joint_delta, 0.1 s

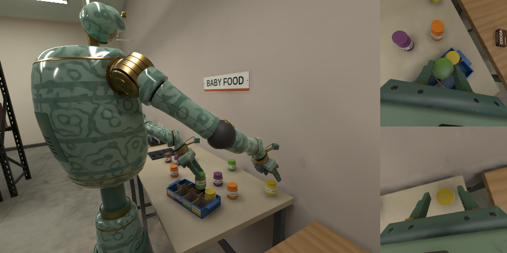R joints 38 40 -50 55 44 -47 -123, 567 -464 951, 53 -22 -82, -38 -92 0, 64. L joints 46 -9 -96 78 42 -65 -120, 316 -222 992, 30 -49 -82, -85 -53 1, 46. Torso joints 549. Base. Camera -264 -731 1388, 71 68 -21, 68 -73 -5

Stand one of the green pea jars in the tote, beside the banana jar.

R498489496478491521494500 L483495483456471551486490 B500500500
